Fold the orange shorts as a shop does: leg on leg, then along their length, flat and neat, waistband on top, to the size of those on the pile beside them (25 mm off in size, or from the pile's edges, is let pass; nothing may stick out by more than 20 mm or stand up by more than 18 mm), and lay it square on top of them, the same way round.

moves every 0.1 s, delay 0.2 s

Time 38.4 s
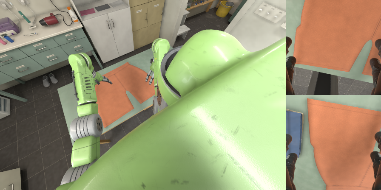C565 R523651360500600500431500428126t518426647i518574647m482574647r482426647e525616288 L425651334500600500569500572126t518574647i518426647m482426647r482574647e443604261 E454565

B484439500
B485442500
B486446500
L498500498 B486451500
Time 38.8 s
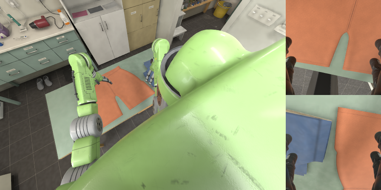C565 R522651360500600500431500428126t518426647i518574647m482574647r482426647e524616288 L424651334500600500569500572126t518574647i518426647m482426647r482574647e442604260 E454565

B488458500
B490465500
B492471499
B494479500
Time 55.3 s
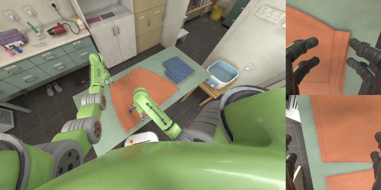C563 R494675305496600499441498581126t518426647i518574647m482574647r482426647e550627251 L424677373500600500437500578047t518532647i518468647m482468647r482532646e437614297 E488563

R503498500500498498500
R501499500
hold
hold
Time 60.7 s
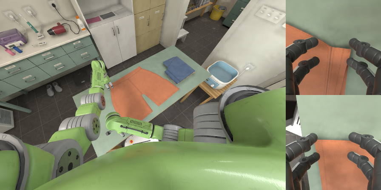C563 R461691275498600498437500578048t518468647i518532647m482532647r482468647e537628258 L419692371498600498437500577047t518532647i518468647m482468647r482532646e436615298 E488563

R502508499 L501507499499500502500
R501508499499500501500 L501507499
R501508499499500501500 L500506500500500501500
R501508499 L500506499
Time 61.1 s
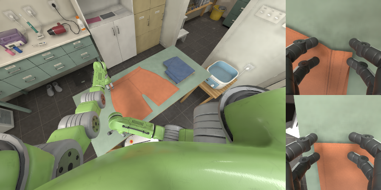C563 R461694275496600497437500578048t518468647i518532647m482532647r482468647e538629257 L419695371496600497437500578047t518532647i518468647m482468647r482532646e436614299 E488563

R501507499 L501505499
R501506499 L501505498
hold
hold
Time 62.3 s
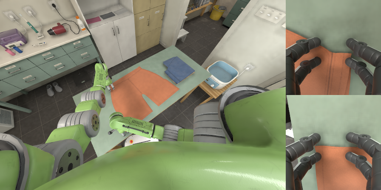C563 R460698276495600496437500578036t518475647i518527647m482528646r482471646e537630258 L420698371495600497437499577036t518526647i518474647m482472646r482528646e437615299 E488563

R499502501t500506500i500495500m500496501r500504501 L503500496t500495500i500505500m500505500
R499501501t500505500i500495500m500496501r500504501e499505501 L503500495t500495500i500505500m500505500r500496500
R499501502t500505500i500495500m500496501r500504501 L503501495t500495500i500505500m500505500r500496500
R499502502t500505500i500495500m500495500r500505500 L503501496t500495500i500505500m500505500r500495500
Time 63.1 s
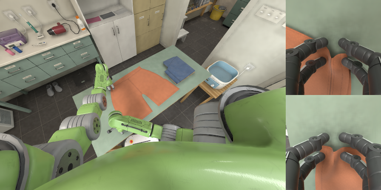C563 R459697278496600496437500578012t518487647i518516647m482519647r482478647e535630259 L421697369495600497437499577013t518514647i518484647m482481647r482522646e438617297 E488563

R499501501t500505500i500494500m500495500r500505500 L503500495t500495500i500505500m500506500r500495500
R499501502t500505500i500494500m500495500r500505500 L503501495t500495500i500505500m500506500r500495500
Rt500505500i500494500m500495500r500505500 L503501496t500495500i500505500m500506500r500495500
R500501500t500505500i500494500m500495500r500505500 Lt500495500i500505500m500506500r500495500
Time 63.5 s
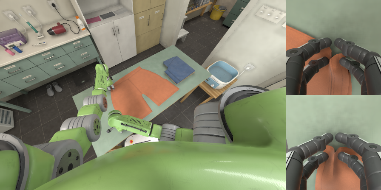C563 R458697279496600496437500578001t518494647i518510647m482514647r482484647e534630259 L422697368495600497437500577002t518508647i518490647m482486647r482518647e438618296 E488563

Rt500505499i500492499m500494500r500506500 Lt500494499i500506499m500507499r500494499
Rm500494500r500506500 Lt500495499i500508499m500507499r500493499
Rm500493499r500506499 Lm500508499
Rm500498499r500507499 Lt500493497i500510495m500509496r500492497
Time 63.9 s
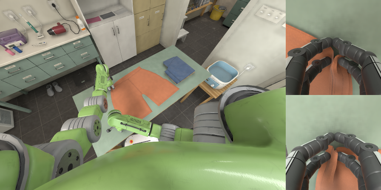C563 R457697280496600496437500578000t518496648i518508649m482510647r482488647e534630259 L422697368495600497437499577000t518504648i518492648m482490648r482516647e438619295 E488563

Rt500510495i500485493m500488494r500512495 Lt500483492i500523488m500522489r500479491
Rt500519489i500471484m500475486r500525487 Lt500474484i500535476m500534478r500466481
Rt500528482i500460472m500463476r500536477 Lt500469479i500542468m500539471r500459474
Rt500531479i500456466m500459471r500540472
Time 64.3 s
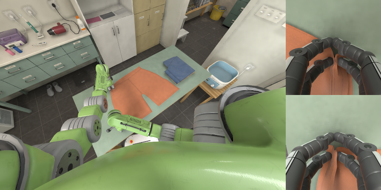C563 R457697280495600497437500578000t518496648i518507649m482510647r482490647e534630259 L422697368495600497437500578000t518503648i518493648m482495646r482513646e438619295 E488563

Rm500459471r500539472
Lr500462475
hold
R502498500 L501499498
R503494502 L502496498
R503490503 L503493499500500500500
R503488503501500499500 L504490500
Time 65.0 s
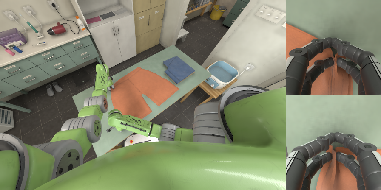C563 R458697280495600496437500578000t518498647i518507648m482509647r482491646e534630259 L423697367495600496437500578000t518502647i518493648m482495646r482512646e439619295 E488563

R505487504 L504489500501500499500
R506486505 L505489501
R505483507501500500500 L506491500
R505483508 L506491502500500499500
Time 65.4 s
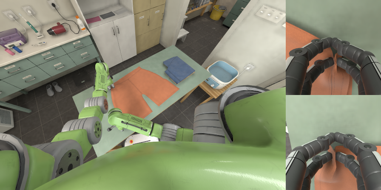C563 R461693281497600497437501577000t518498647i518507648m482509647r482491646e535629259 L424693368496600498437499577000t518502647i518493648m482495646r482512646e439620294 E488563

R506484508501500500500 L506491503501500499500
R508486507501500499500 L506490504501500499500
R510488506501500498500 L506489503501500499500
R509487506 L506489503501500499500
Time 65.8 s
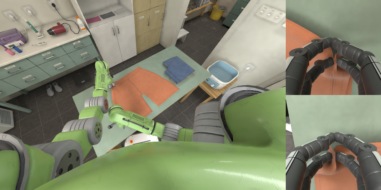C563 R463687284497600498437500577000t518498647i518507648m482509647r482491646e537628259 L426690369497600498437500578000t518502647i518493648m482495646r482512646e440619294 E488563

R509489506501500499500 L505491503501500499500
R508489505501500499500 L505491504501500499500
R508491505 L505492503501500499500
R506491504501500499500 L504493502
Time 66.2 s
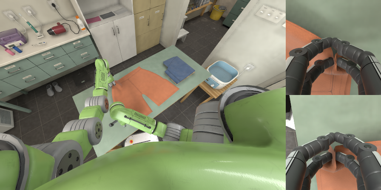C563 R466682287499600499437500577000t518498647i518507648m482509647r482491646e538626259 L428686371498600499437500578000t518502647i518493648m482495646r482512646e440618295 E488563

R504494502 L503495501500500499500
Le499483502
Le500484501
Le499485500
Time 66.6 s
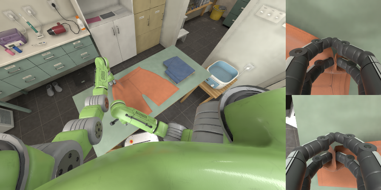C563 R468679289500600500436500577000t518498647i518507648m482509647r482491646e539625258 L430684372500600500437500578000t518502647i518493648m482495646r482512646e440617296 E488563

Le499485500
Le499485500
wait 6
R505494503 L502496500
R510488507 L505492502
R513484509499501501500 L507490504500500501500
R515484510 L507489505
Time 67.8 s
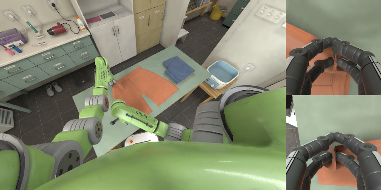C563 R470678290500600500436500577000t518498647i518507648m482509647r482491646e539625258 L430683372500600500437500578000t518502647i518493648m482495646r482512646e441617296 E488563

R516482512499500501500 L508488505
R516481512499500501500 L508487506500500501500
R517480513499500501500 L508488506499500501500
R518480513499500501500 L509487506499500501500
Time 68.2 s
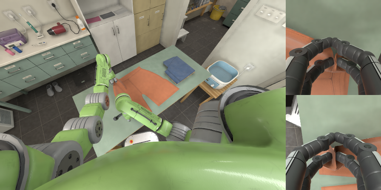C563 R475671295498600499437500577000t518498647i518507648m482509647r482491646e542622257 L433679375499600499437500578000t518502647i518493648m482495646r482512646e442615298 E488563

R519480514498500502500 L510487506
R520481515498500502500 L510487506499500501500
R520482515497500503500 L510488507499500501500
R520483516497500503500 L511489508499500501500
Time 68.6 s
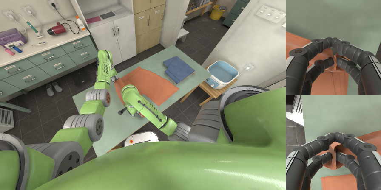C563 R483663300495600496437500577000t518498647i518507648m482509647r482491646e544619256 L436674377498600498437500578000t518502647i518493648m482495646r482512646e443611301 E488563

R520484516497500503500 L511491507499500501500
R520485515497500503500e498495503 L510491507499500502500
R519486513497500503500e497497504 L509491506
R517487513498500503500e497495505 L509491506500500501500
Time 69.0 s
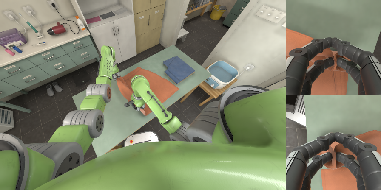C563 R490656307489599492437500577000t518498647i518507648m482509647r482491646e545615256 L440670381496600496437500578000t518502647i518493648m482495646r482512646e446606305 E488563

R515488511498500502500e497494505 L508492505500500501500
R513490509498500502500e497495506 L507493504499500501500
R508493505e498497505 L504496502
Re498498503
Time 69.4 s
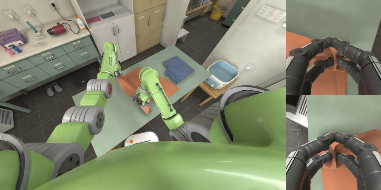C563 R497650312485598488437500577000t518498647i518507648m482509647r482491646e544613257 L444667384494600495437500578000t518502647i518493648m482495646r482512646e448601309 E488563

L500499498
hold
R500500499
hold
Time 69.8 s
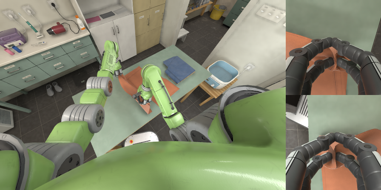C563 R499649314484598487437500577000t518498647i518507648m482509647r482491646e544612257 L445666384494600494437500578000t518502647i518493648m482495646r482512646e449598310 E488563

hold
hold
hold
hold
B502496500
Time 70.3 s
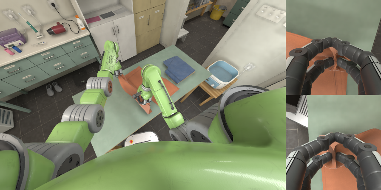C563 R499649314485598487437500577000t518498647i518507648m482509647r482491646e544612257 L445666384494600495437500578000t518502647i518493648m482495646r482512646e449598310 E488563

B507487500
B514474500
B521461500
B526452500
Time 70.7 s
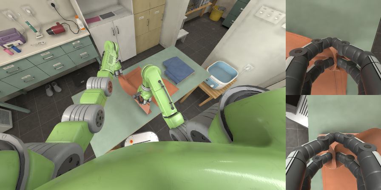C563 R500648315485598488437500577000t518498647i518507648m482509647r482491646e547612260 L446666385494600495437500578000t518502647i518493648m482495646r482512646e451598313 E488563

B528447500
B527448500
B524453500
B520463500
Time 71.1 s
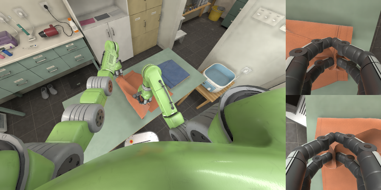C563 R499649314484598487437500577000t518498647i518507648m482509647r482491646e541612255 L445666384493600494437500578000t518502647i518493648m482495646r482512646e446598308 E488563

B513477500
B505491500
hold
hold
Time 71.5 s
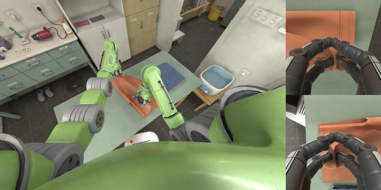C563 R497649313484598487437500577000t518498647i518507648m482509647r482491646e541612255 L443666383493600494437500578000t518502647i518493648m482495646r482512646e446599308 E488563

hold
hold
hold
hold
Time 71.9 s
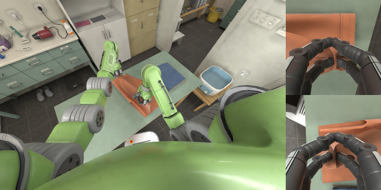C563 R499648314485598488437500577000t518498647i518507648m482509647r482491646e545612258 L445666385494600495437500578000t518502647i518493648m482495646r482512646e450599311 E488563

hold
hold
hold
hold
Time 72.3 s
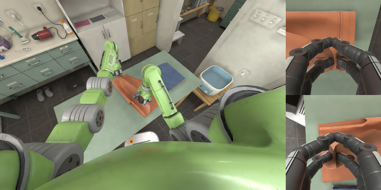C563 R498649314484598487437500577000t518498647i518507648m482509647r482491646e544612257 L444666384493600494437500578000t518502647i518493648m482495646r482512646e448598310 E488563

hold
hold
hold
hold
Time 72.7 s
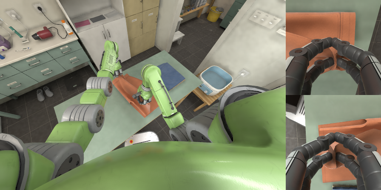C563 R499649314485598488437500577000t518498647i518507648m482509647r482491646e544612258 L445666384494600495437500578000t518502647i518493648m482495646r482512646e449598310 E488563

hold
hold
hold
hold
hold
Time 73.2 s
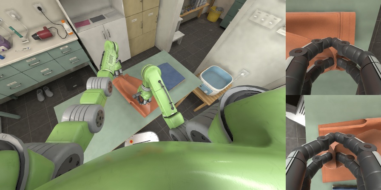C563 R499649314485598488437500577000t518498647i518507648m482509647r482491646e544612258 L445666384494600495437500578000t518502647i518493648m482495646r482512646e449598310 E488563

hold
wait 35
R505505503498500502500 L500500498
R510510507496500505500 L500501499
R515514511495500507500 L501502499
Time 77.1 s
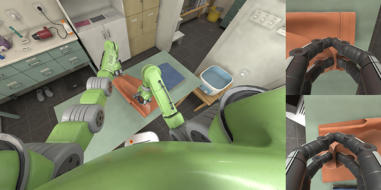C563 R499649314485598487437500577000t518498647i518507648m482509647r482491646e544612257 L445666384494600495437500578000t518502647i518493648m482495646r482512646e449598310 E488563

R516515512495500507500 L501501499
R517517513494500507500 L501502499
R518518513494500508500 L500502499
R519518514494500508500 L500502499
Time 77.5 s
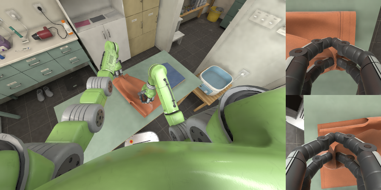C563 R504655318475595480436500577000t518498647i518507648m482509647r482491646e544615261 L445667384494600495437500578000t518502647i518493648m482495646r482512646e449598310 E488563

R519518513494500508500 L500502498
R518517513494500508500 L501502499
R516517512494501507500e503500520 L501502499
R515515511495501506500e503498519
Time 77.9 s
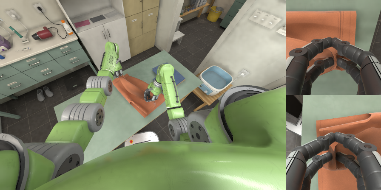C563 R512662324464589471436500577000t518498647i518507648m482509647r482491646e544616267 L445668384494600495437500578000t518502647i518493648m482495646r482512646e449598311 E488563

R512512509496500505500e503497517 L500501498
R507507504498500503500e502498511
R502502501
hold
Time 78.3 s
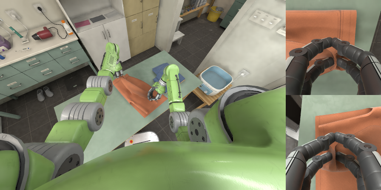C563 R517668328457583464437500577000t518498647i518507648m482509647r482491646e545616273 L445670385493600495437500578000t518502647i518493648m482495646r482512646e449597311 E488563

R500499498
hold
R500499499
hold
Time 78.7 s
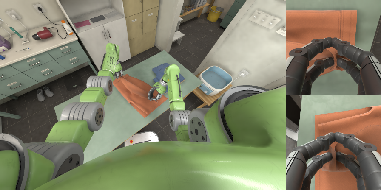C563 R517669329456582464437500577000t518498647i518507648m482509647r482491646e545616274 L445670385494600495437500578000t518502647i518493648m482495646r482512646e449598311 E488563

R499499499 L499498498
hold
hold
L500499497
hold
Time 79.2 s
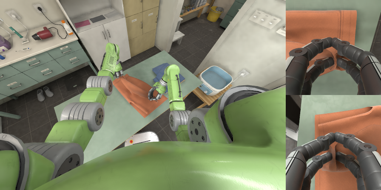C563 R517669329456582464437500577000t518498647i518507648m482509647r482491646e545616273 L445670385494600495437500578000t518502647i518493648m482495646r482512646e449598311 E488563

R499499498
L498499497 B500499499
R498500498 L497499496 B501499499
R497500497500499500500 L496499495 B502498498
